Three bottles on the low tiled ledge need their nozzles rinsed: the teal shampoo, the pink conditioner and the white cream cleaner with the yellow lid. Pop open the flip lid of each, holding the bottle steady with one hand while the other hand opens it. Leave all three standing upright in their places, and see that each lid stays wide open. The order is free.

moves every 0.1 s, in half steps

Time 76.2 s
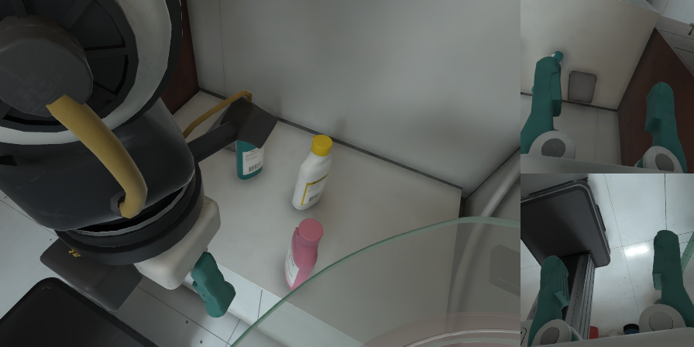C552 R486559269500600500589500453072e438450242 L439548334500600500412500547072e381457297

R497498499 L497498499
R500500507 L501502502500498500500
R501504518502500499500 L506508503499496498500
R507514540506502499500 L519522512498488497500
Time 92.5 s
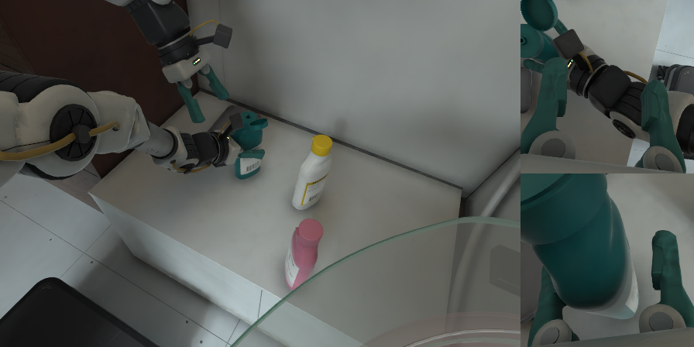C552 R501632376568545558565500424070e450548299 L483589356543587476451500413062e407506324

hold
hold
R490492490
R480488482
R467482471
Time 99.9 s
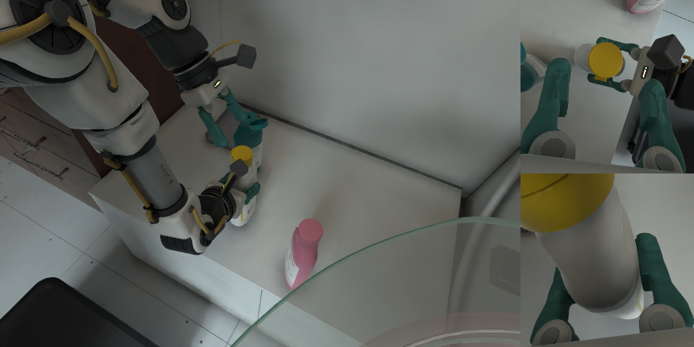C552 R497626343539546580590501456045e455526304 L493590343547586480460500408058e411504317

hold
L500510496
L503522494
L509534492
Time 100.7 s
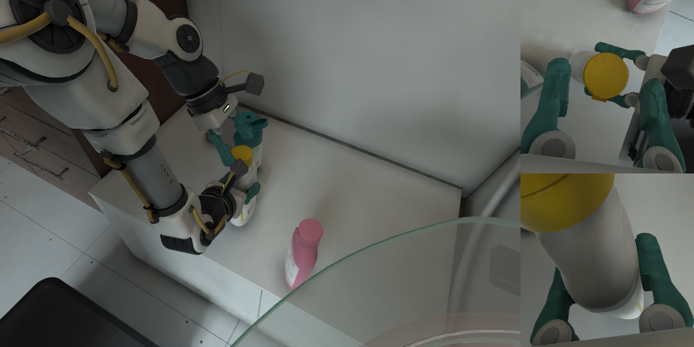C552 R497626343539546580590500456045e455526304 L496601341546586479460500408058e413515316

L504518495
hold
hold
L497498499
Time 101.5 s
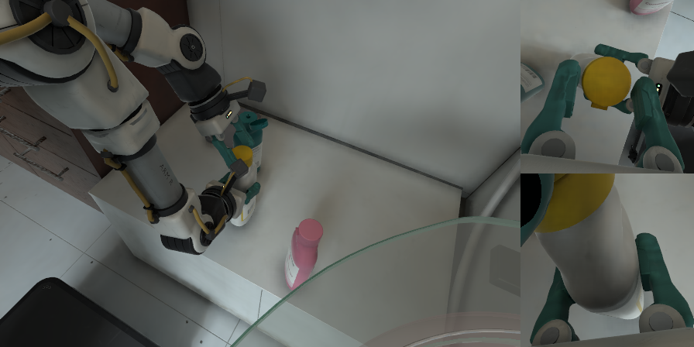C552 R497626343539546580590500456045e455526304 L497603341546586479460500408039e414519316

L497496499502500499460
L497496499502500499490
L497496499500500500490
L497492499500500500490
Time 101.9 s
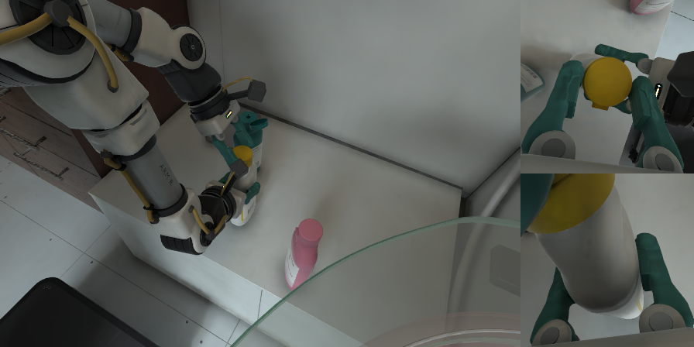C552 R497626343539546580590500456045e455526304 L497603341546586480460500408038e414519316

L497488499
L499484498
R499498498 L501482497
L502480496
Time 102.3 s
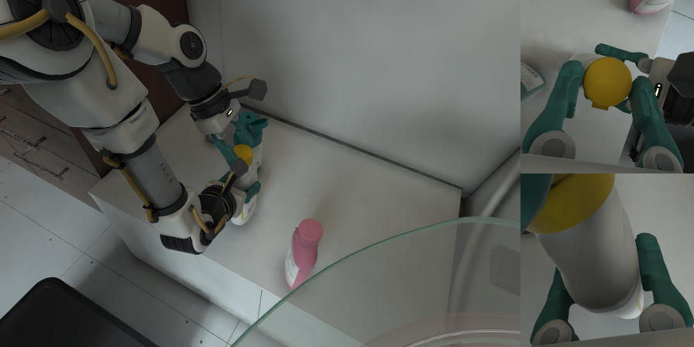C552 R497625343539545580590500456045e455526304 L497602341546587480460500408038e414518316

L507478496
L512478493496500493500
R496502500499500498500 L516482491495500487500
L518490487495500487500
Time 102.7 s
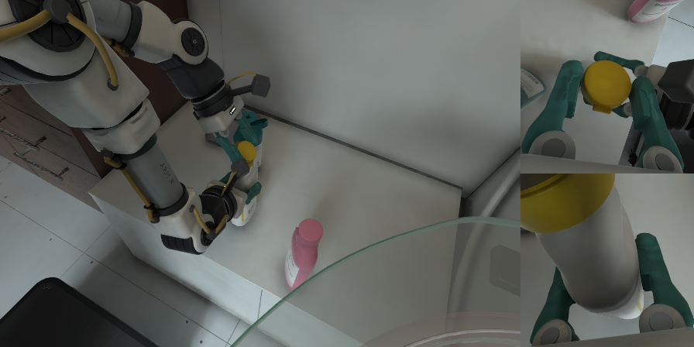C552 R498626342539546580590501456045e456526304 L499600340549585479460501408039e414517316

L522490487494500490500
L526500485495500491500
L525506483494500490500
L524514481494502490500
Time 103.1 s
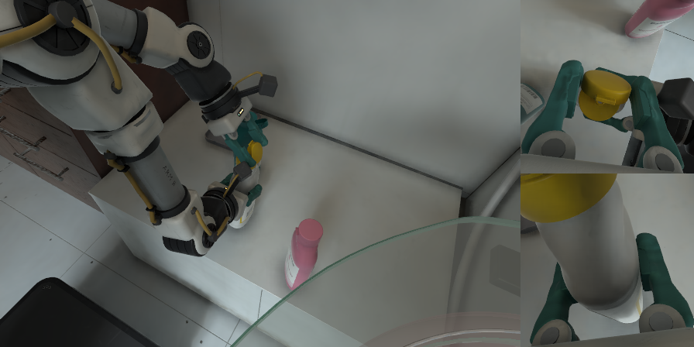C552 R498626342538547580589503455045e457526303 L504600339554581478461502408039e414522315

L518518483495502491500
L508522482493500495500
L502524483493498495500
L497522483492498498500
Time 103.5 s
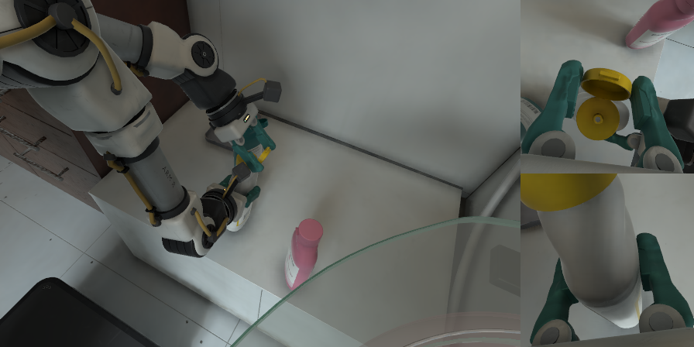C552 R497627341537548580590503456045e456526303 L507602338557579477459503409039e414529314

L495520484491498501519
hold
hold
hold
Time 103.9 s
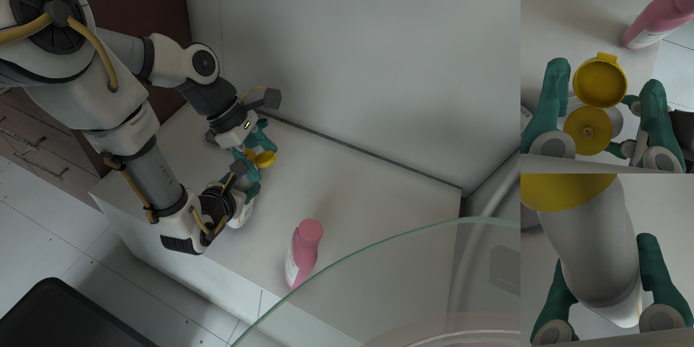C552 R497626343539546580590500456045e455526304 L507604336557578475459501409058e413535313

hold
hold
L495498499500498500503
hold
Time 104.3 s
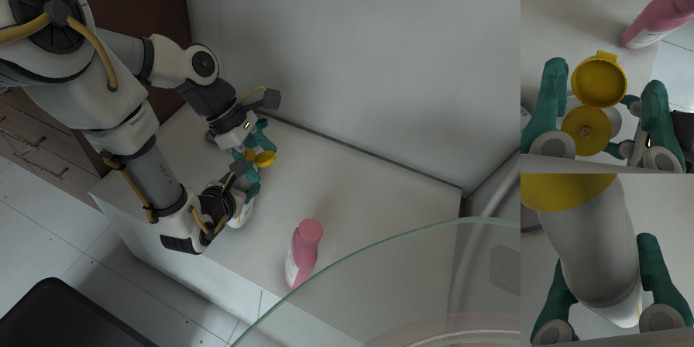C552 R497626343539546580590500456045e455526304 L507605336557578475460500408061e413535313

hold
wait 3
L496494498
hold
hold
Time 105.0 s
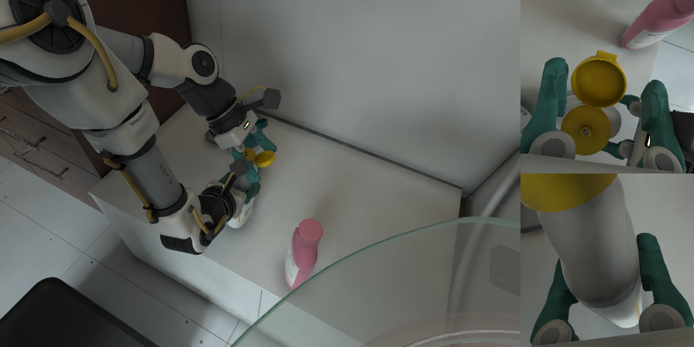C552 R497626343539546580590500456045e455526304 L507604336557578475460500408061e413533314

hold
L491484501
R499496498 L487470501
R504496500500504500500 L481456504
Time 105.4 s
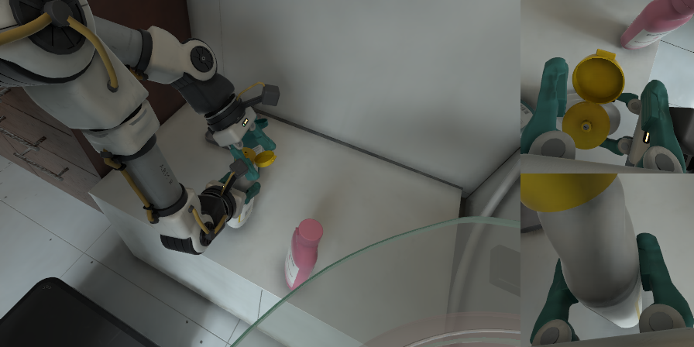C552 R497626343539545580590500456045e455526304 L506602337558578475461500408061e414527315

R514494501500508500500 L479452508
R524492505500514500500 L478450510
R532492507502520499500 L478454513
R534492510502526499500 L481466516
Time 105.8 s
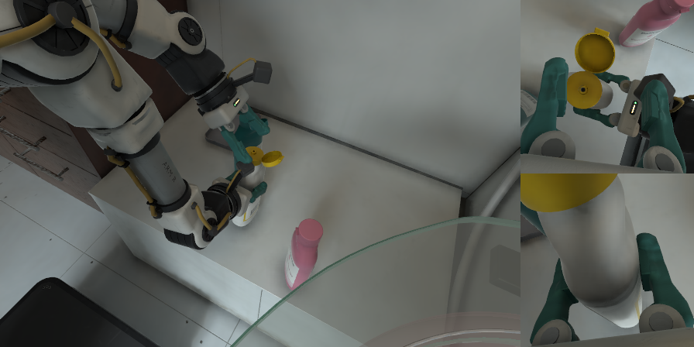C552 R502626344546545576586500449045e457526303 L502593339558578476461500408061e412514318

R534490515500530500500 L486478515
R537488520500530500500 L487486514
R547488526500530500500 L487488514
R567494528500530500500 L486490513
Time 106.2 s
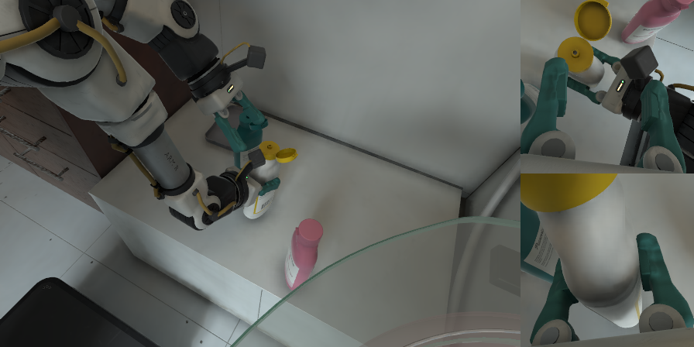C552 R510625348560546566574500433045e457526303 L500590342557578476460500408061e411511320

R589496529500528500500 L488492512
R606500526502524499500 L490492510
R608502523502518499500 L492492509
R588504516500512500500 L492494507
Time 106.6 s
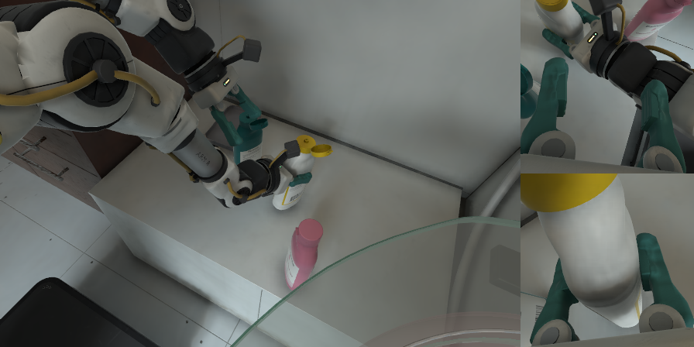C552 R530627354570545555562500421045e464535299 L499589344557578475460500408061e410510321

R558504508500508500500 L493496504
R527504503 L496496500
R507504500
R497504499
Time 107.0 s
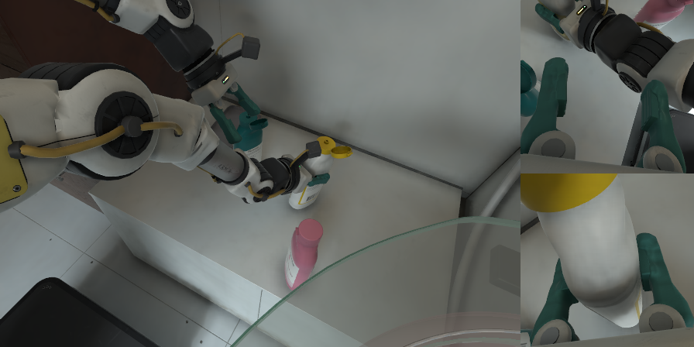C552 R538629355572545552559500419045e466542294 L498589345557578475460500408061e410510321

R497506499500500500524
hold
hold
hold
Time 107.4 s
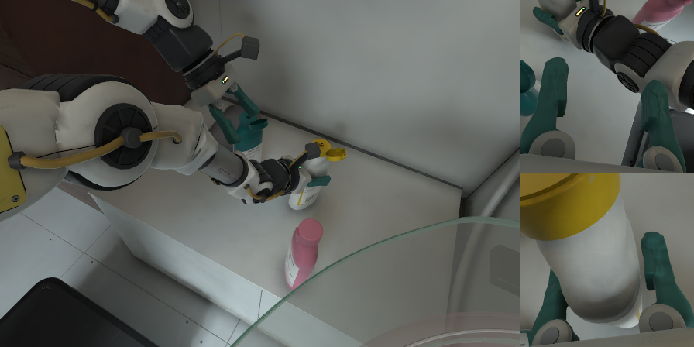C552 R538630355572545552559500419066e466544294 L498589345557578475460500408061e410510321

hold
hold
hold
hold
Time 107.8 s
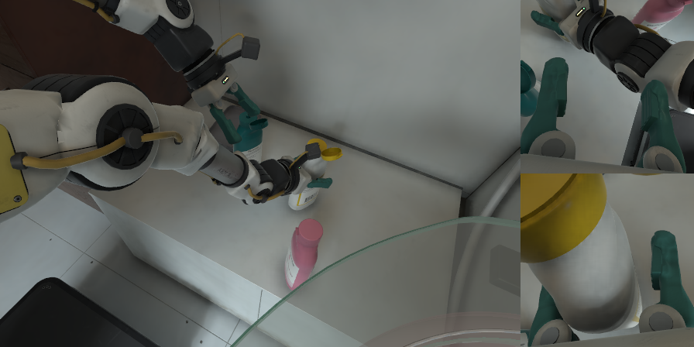C552 R538630355572545552559500419069e467544294 L498589345557578475460500408061e410510321

hold
hold
L497498499
L498498501
hold
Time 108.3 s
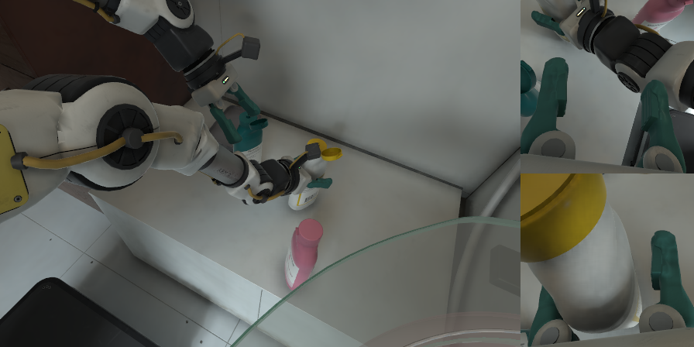C552 R538630355572546552559500419069e467544294 L499589345557578475460500408061e410510321

hold
hold
R491496492
R478494483
R463490473
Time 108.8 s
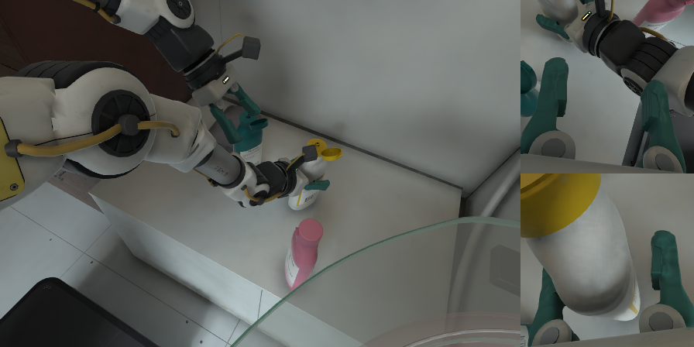C552 R535630353572546552559500419069e466542295 L499589345557578475460500408061e410510321

R448488463500498500500
R431486445499496505500 L495502499
R417482425497492511500 L495510499501498497500
R408482405498484517500 L497522495502496492500
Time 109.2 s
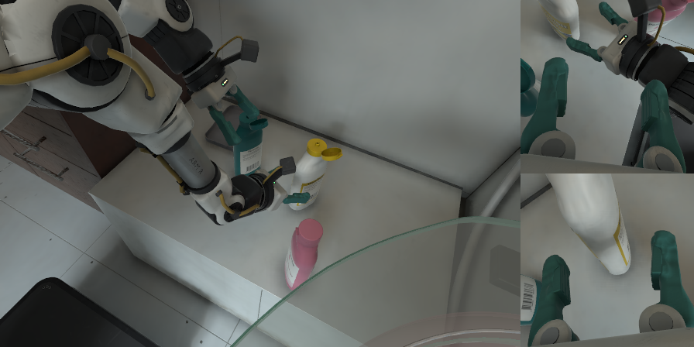C552 R521627341567550555562502422069e463529300 L498591345558578476461501408061e410511321

R409486391498478520497 L502530492505492488497
R425494384499472519500 L510526478505490488500
R443502383502468515500e523498489 L519514466503488489500
R466510381503466510500 L524498446501490490500
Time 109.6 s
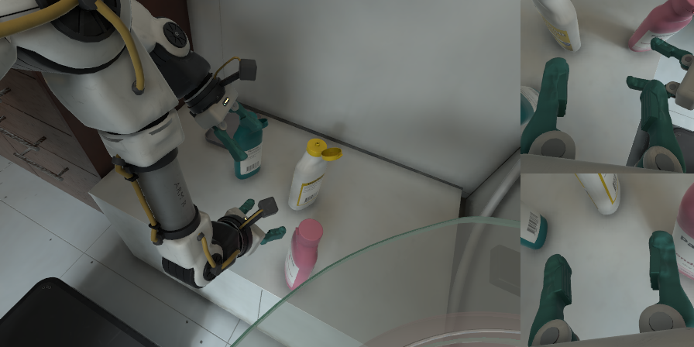C552 R508626319550557566575510435066e465521300 L501595340565573482467505406058e409511322

R484516385504464502500 L525486432499490494500
R508520391505462497500 L515478415496490498500
R529522400506458490500 L504476403494490501500
R554520418505456485500 L488482403493492504500
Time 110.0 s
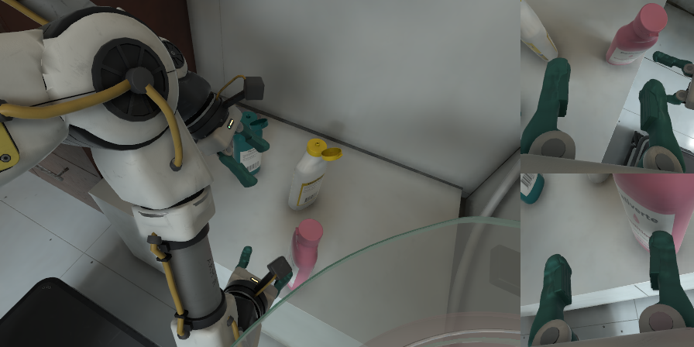C552 R511630298533553578590509457066e473532294 L504592323567572484474503404058e410504319

R568518435503458482500 L479486415493494504500
R561512458503468485500 L479492445495496503500
R544508477502480487500 L488496475
R524502490500490493500
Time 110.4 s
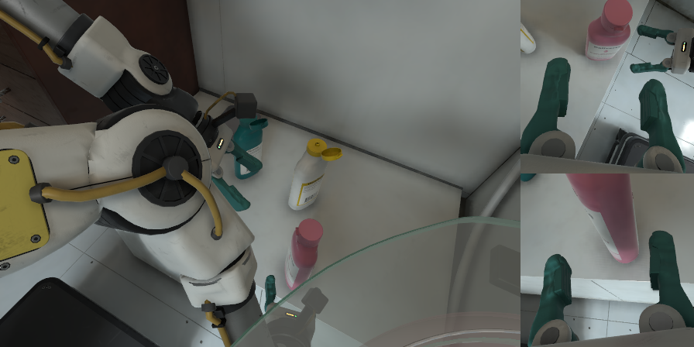C552 R522633291521549585597501476066e479544284 L501591314566573484476500403058e409499319

hold
hold
hold
R502498515
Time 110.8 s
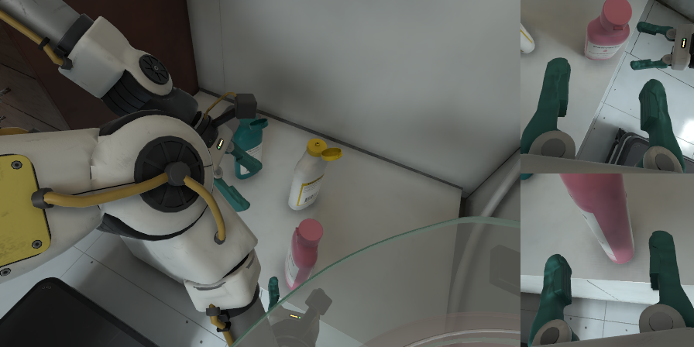C552 R522633291521550584597500476066e479545283 L501591314566573484476500403058e409500319

R507498533499502498500
R512498549
R513498555e488494516
R513498555e487498514
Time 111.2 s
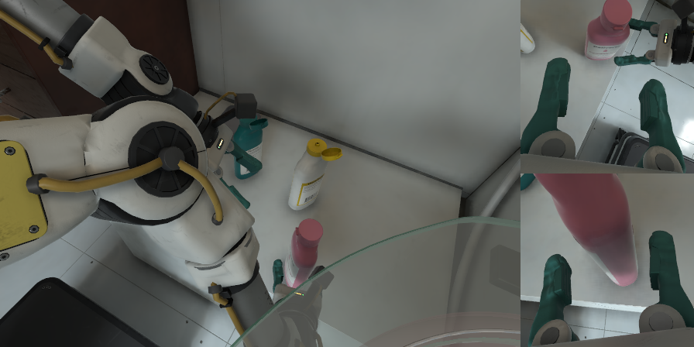C552 R524633299521550584597500476066e478544285 L501591314566573484476500403058e409500319

R511498551
R509498539
R504498528
hold
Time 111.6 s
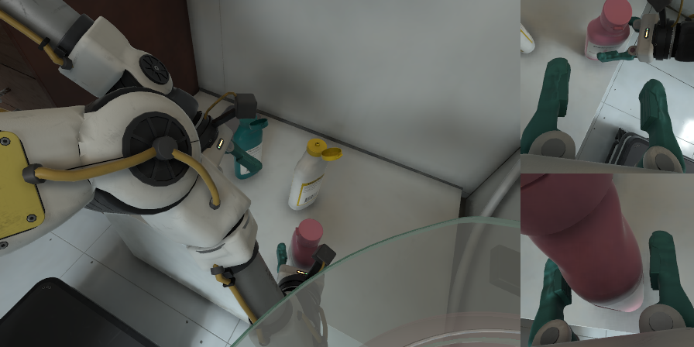C552 R526634308521550584597499476066e477543287 L501591314566573484476500403058e409500319

R500498504
hold
R499498498500502500460
R497498499500502500460
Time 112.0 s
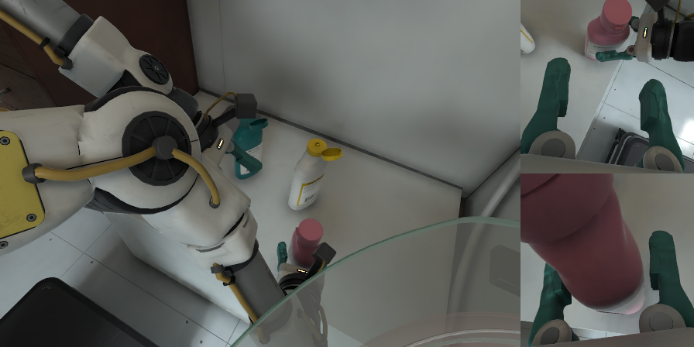C552 R527634308522550584597500475066e476543287 L501591314566573484476500403058e409500319

R497496499502500499460
hold
R499498498500500500460
R500498500500500500490
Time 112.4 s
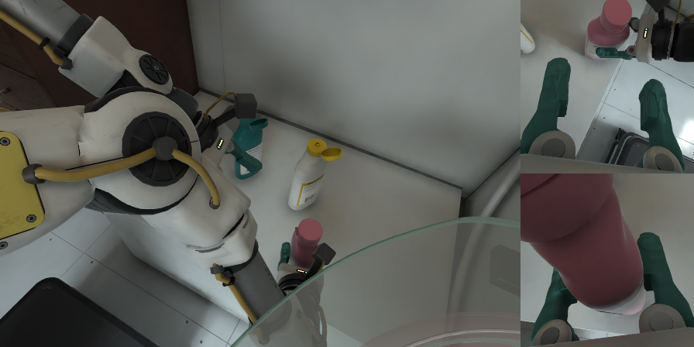C552 R526634308522549584597500475049e477543287 L501591314566573484476500403058e409500319

R500498500499500498490
R499498498499500498490
hold
hold
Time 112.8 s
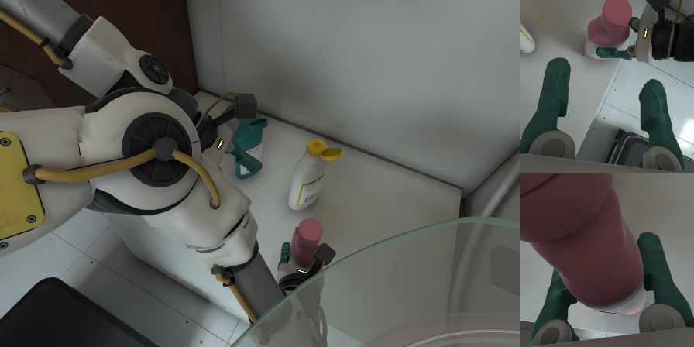C552 R527634308522549584597500475049e477543287 L501591314566573484476500403058e409500319

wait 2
R498494501
R497488499
R490480503499502498500
R477474509500504500490 L500498500
